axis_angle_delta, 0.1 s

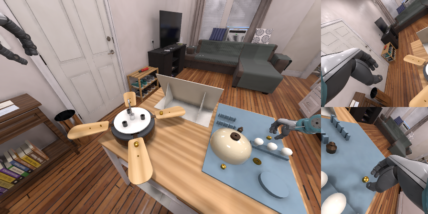R 538 -632 55, -1 -1 -100, 95 -31 -1, 28, tips 15 25 124, 21 68 126, 5 68 125. L 507 388 466, 34 1 -94, -94 -5 -34, 26, tips 15 -26 124, 21 -68 125, 5 -68 125. Base. Head 0 39. Camera 174 0 544, 78 0 -63, 0 -100 0

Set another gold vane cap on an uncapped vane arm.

right position: 0.4 0.6 -1.8; rotation: 0.24 -0.81 0.54 0.9; gripper: 2.8; thumb: 0.0 0.1 0.0; index: 0.0 0.0 0.0; middle: 0.0 0.0 0.0
left position: 0.0 0.0 0.0; gripper: 2.6; thumb: 0.0 0.0 0.0; index: 0.0 -0.1 0.0; middle: 0.0 0.1 0.0
base: 0.0 0.0 0.0
head: -0.1 0.1
